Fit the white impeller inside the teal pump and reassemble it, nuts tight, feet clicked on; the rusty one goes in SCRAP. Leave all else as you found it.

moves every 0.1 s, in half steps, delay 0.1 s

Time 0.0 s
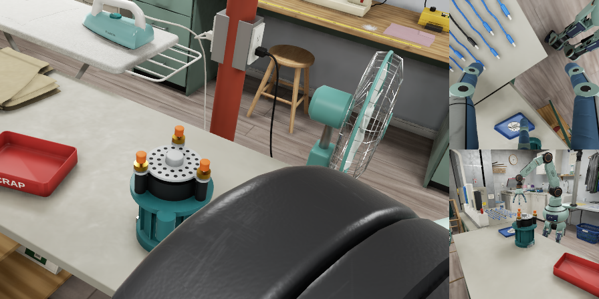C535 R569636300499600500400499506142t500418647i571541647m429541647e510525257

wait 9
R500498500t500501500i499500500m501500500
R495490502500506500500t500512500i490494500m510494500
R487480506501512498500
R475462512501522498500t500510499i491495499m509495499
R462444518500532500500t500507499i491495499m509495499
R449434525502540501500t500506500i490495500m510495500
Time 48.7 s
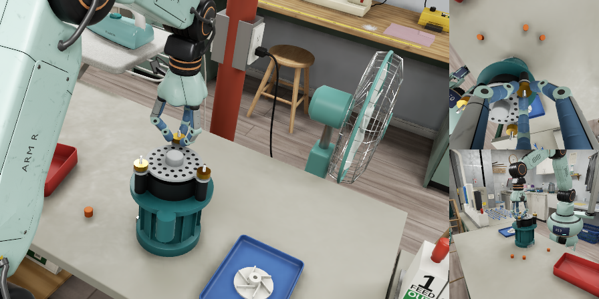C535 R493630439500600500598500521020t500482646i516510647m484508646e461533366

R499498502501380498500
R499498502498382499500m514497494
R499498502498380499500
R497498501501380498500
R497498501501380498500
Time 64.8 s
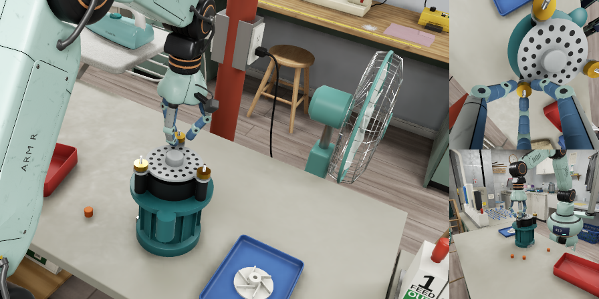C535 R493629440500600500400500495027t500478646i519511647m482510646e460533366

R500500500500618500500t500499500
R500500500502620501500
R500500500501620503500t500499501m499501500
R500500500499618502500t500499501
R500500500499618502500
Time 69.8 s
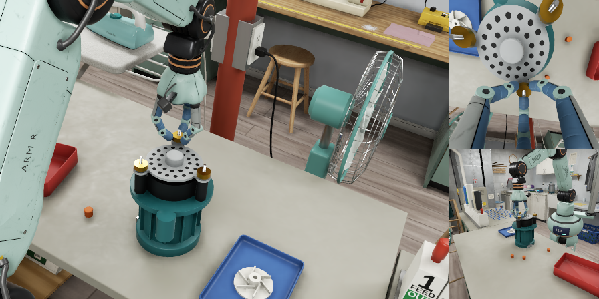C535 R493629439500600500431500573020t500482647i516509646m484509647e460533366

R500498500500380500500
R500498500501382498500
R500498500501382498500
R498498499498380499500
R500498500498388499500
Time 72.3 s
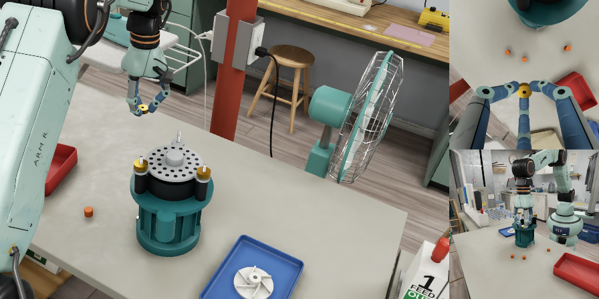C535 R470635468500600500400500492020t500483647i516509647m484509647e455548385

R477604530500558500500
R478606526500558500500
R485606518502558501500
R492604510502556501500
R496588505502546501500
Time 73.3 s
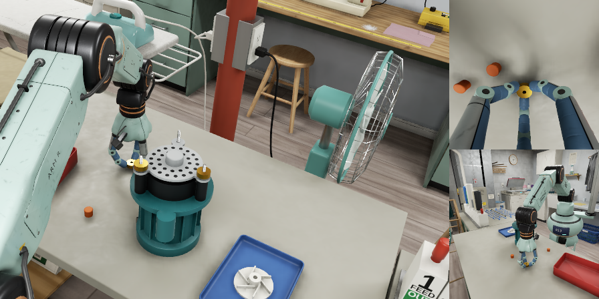C535 R464680475500600500426500568020t500482647i516509647m484509647e454573401

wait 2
Rt500506497i493496497m507496496
Rt500502499i498499499m503499499
Rt500499500i501500500m499500500
Rt500497500i503501500m498501500
Rt500495500i504502500m496502500
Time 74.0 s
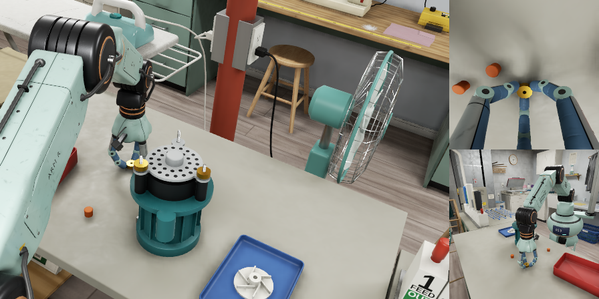C535 R464680475500600500426500568023t500482647i517510647m483510647e454573401

Rt500491500i507504500m493504500
Rt500493500i505503500m495503500
Rt500497500
hold
hold
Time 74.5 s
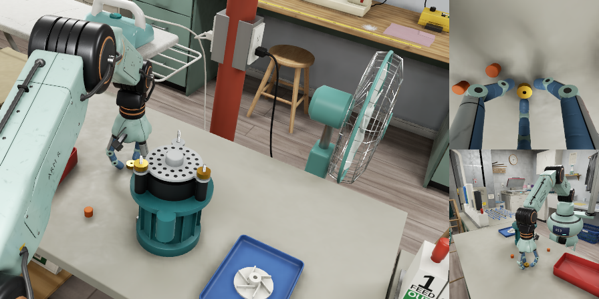C535 R464680475500600500426500568038t500473647i524514647m476514647e454573401

R500496500500502500500m500499500
R500488500500508500500
R500478500500516500500
R501458498500532500500
R501436498500548500500
R502418494499558502500
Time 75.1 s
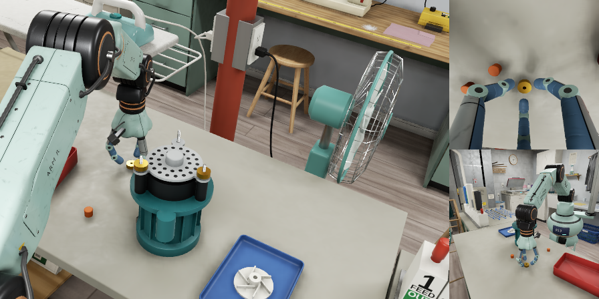C535 R464675475500600500436500577038t500473647i524514647m476513647e454570399

R502412488499564502500
R504412482500566500500
R506414477500566500500
R507414473499566502500
R507416467497566501500
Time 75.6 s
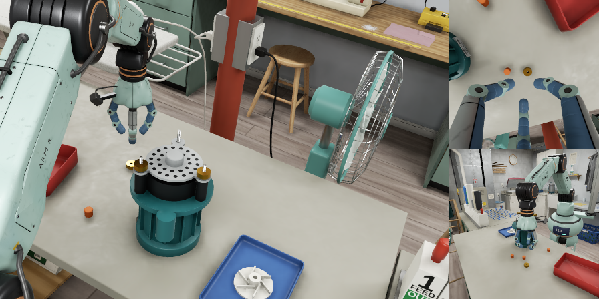C535 R464652472500600501489499599038t500473647i524514647m476513647e453556391

R508420465497566501500
R509424463500566500500
R511432457500564500500
R511440451499566502500
R513450443499568502500
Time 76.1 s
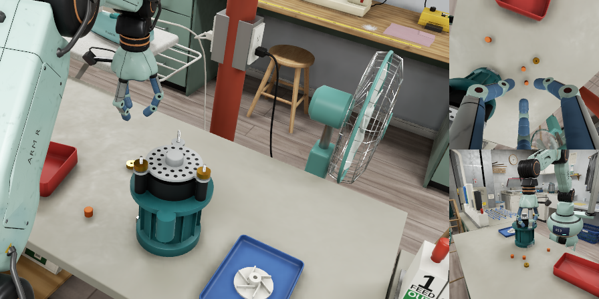C535 R467631462500600501549499587038t500473647i524514647m476513647e453542379

R515462438498566499500
R516472431498564499500
R517480426499566502500
R519488420499566502500
R520496414497566501500
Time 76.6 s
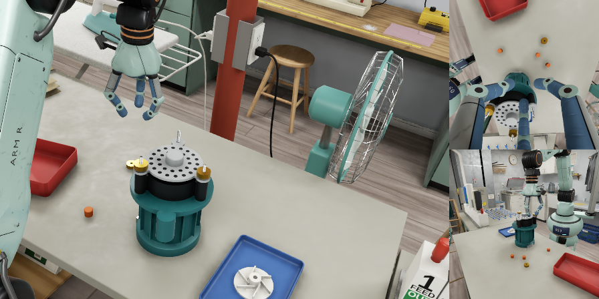C535 R471621444500600501591500542038t500473647i524514647m476513647e452530363

R520500412498566499500
R520500412500566500500
R520500418500562500500
R518502430498552499500
R511508455498538499500
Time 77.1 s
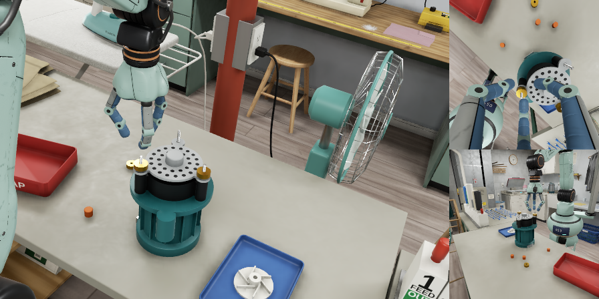C535 R476620421500600501598500482038t500473647i524514647m476513647e450521345

R505510480498524499500
R502508494
hold
R500500500500500500500
hold
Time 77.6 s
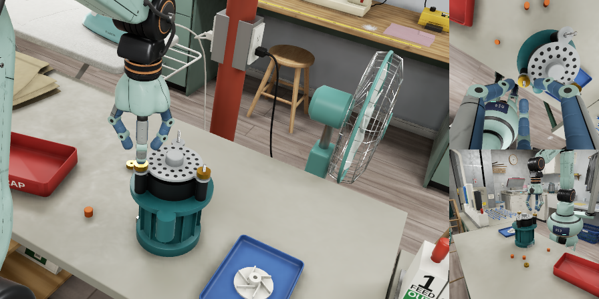C535 R477622415500600500593500463038t500473647i524514647m476513647e449520342

R500502500t500501500i499499500m502500500
R500508500t500504499i494497498m506497498
R500518500t500501500i499499500m501500500
R500528500t500504499i495497498m505497498
R500532500t500500501i501500501m499501501
R500530500
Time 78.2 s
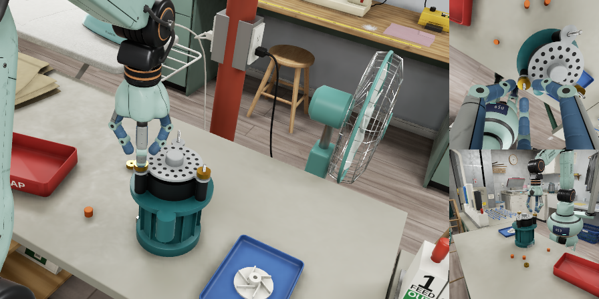C535 R477625414500600500593500463031t500476646i521512646m480512646e450520343

R500522500t500499500m498501501
R500512500
hold
hold
hold
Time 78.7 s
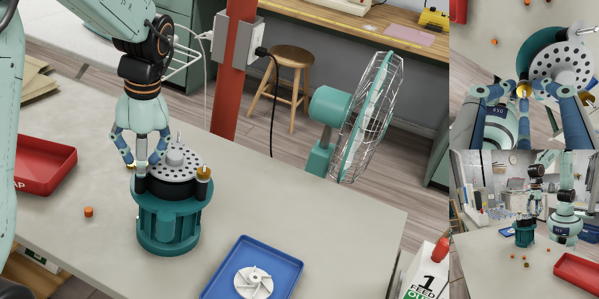C535 R477630414500600500593500463032t500476646i521512647m479512647e451521345

R500500500500498500500t500504500i495497500m505497500
R500500500500494500500
R500500500500492500500t500504501i495497500m505497500
R500500500500482500500t500504501i495497500m505497500
R500500500500442500500t500505500i499500500m501500500
R499500502500402500500t500503498i494497497m505498497
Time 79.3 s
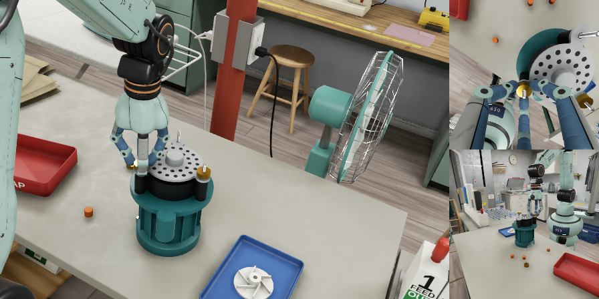C535 R477630414500600500595500468024t500480647i517510647m483510647e451521345

R499500502500386500500t500506496i490493494m511495494
R500500500498382499500t500509495i487490492m515493492
R500500500499380497500
R498498499500380500500
R498498499500380500500m514494494
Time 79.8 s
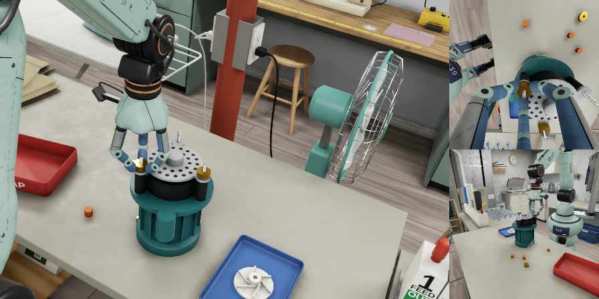C535 R477630415500600500582500557021t500482646i515510647m483508646e451521345

R500498500500380500500m514495494
R498498499498382499500i489491494
R498500499499382497500
R498500499501380498500
R498498499500382500500
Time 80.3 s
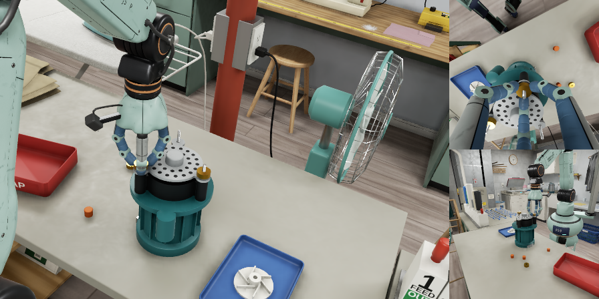C535 R477630415500600500474500597020t500482646i515510646m484509647e451521345

R500498500498380499500
R500500500498382499500
R499500497500382500500
R501500498501380498500
R501500498501380498500
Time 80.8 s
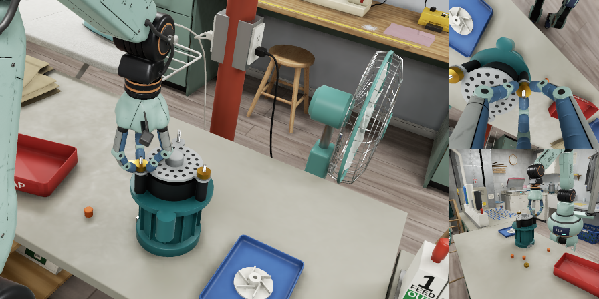C535 R477630415500600500402500520020t500482646i515509646m484509647e451521346

R500500500500380500500
R500500500498380499500i489490494m514495493
R500500500501390498500
R500500500501430498500
R501500498500474500500
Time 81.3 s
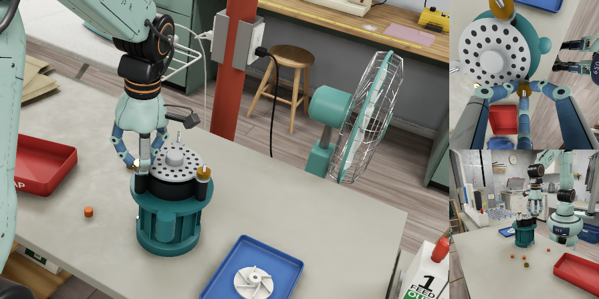C535 R477630415500600500437500422020t500482646i516509647m485509646e451521345

hold
hold
R502500501500514500500t500507497i491493495m510496496
R502500501500534500500t500502499i497498499m503499499
R500500500500568500500t500499500i501501500m499500500
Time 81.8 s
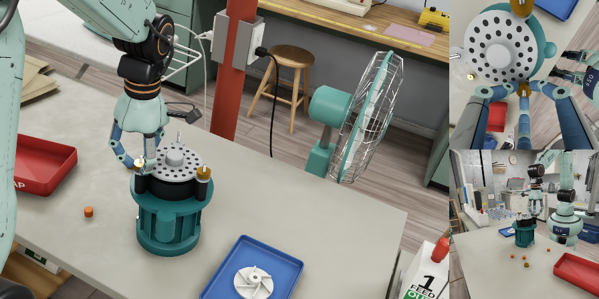C535 R477630415500600500443500418021t500481646i516508647m485509646e451521345

R501500498500600500500t500497500i502502500m497501500
R501500498500616500500t500497500i502502500
R500500500502620501500
R499500502502618501500i502501500m499501500
R500500500499620502500m499501500
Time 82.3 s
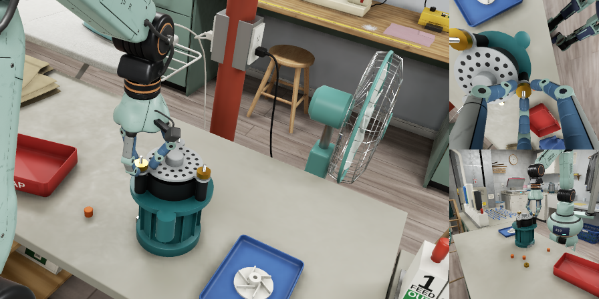C535 R477630414500600500402500480027t500478646i519510647m482511647e451521345

R500500500499620502500
R500500500500618500500i500501500m499500500
R500500500500618500500
R500500500502618501500
R500500500502620501500
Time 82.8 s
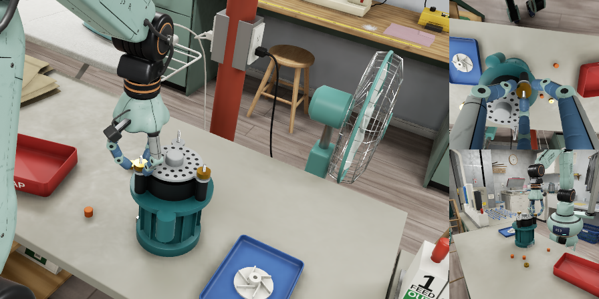C535 R477630414500600500448500585029t500477646i520511647m481511647e451521345

R500500500501620503500
R500500500499618502500
R502500501499618502500
R500500500502618501500
R500500500502618501500
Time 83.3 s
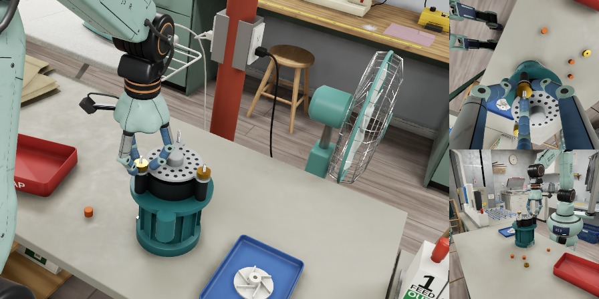C535 R477630415500600500553500585029t500477646i520512647m480511647e451521346

R500500500500618500500
R500500500499620502500
R500500500501618503500
R500500500502620501500
R500500500500620500500
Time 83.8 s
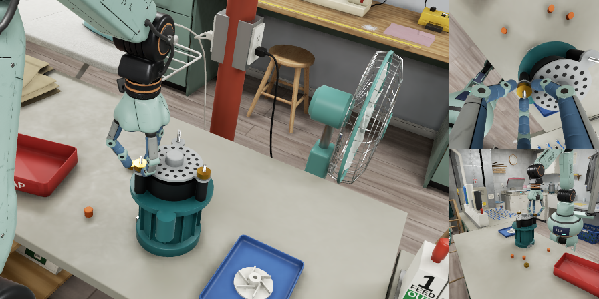C535 R477630415500600500600500491029t500477646i520512647m480511647e451521345

R500500500500618500500
R500500500500620500500
R500500500499620502500
R500500500501618503500
R500500500502610501500
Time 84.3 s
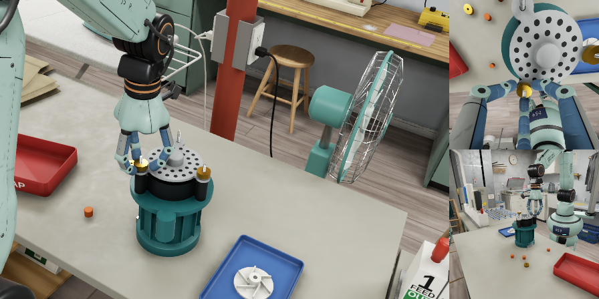C535 R477630414500600500535500406029t500477646i520512647m480511647e451521346

R500500500500570500500
hold
R500500500
hold
Rt500505500i495497500m504497500
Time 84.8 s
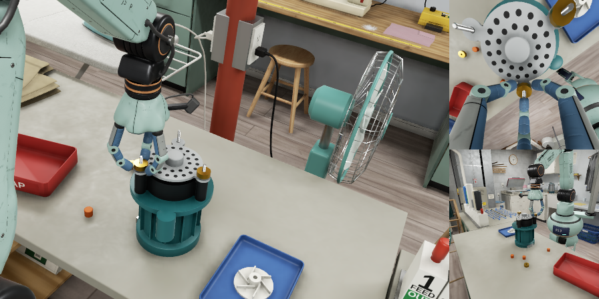C535 R477630415500600500483500401029t500477646i520512647m480511647e451521345

R500500500500498500500
R500500500500496500500t500505500i495497500m505497500
R500500500500492500500t500501499i498499499m501500499
R500500500500480500500t500504498i494496497m506497497
R500500500500442500500t500508496i490493494m510494494
